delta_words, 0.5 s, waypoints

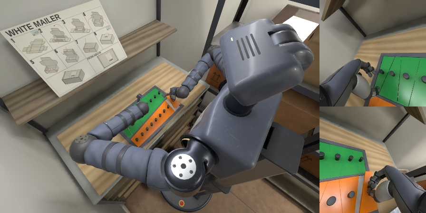R 104 816 622, 0 100 0, -18 -1 98, 6, tips 16 35 124, 23 58 125, 6 55 125, -10 43 56, -22 42 51. L -186 791 401, 0 100 0, 100 0 5, 36, tips 15 -21 124, 24 -72 125, 6 -72 125, -10 -40 66, -22 -39 59. Base. Camera 889, 1 83 56, 100 -1 0

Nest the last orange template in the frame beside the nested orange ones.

R right 1 down 13 near 7 tipaway 0 close 6t501513496i499493498m500494497r500500500l500500500 L right 0 tipaway 0 open 1t500500500i500500500m500500500r500500500l500500500 B500500500
